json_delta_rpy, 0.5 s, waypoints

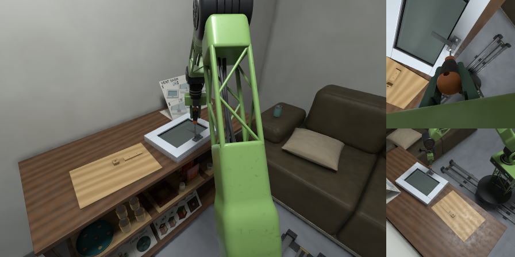R 832 -230 205, 0 0 -100, -37 -93 0, 31. Camera 21 157 738, 75 -35 -56, -42 -91 0

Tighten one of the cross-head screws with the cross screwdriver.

{"arm": {"position": {"x": 0.4, "y": -1.1, "z": -0.2}, "rotation": {"roll": 0.0, "pitch": 0.0, "yaw": 45.5}, "grip": 0.01}}
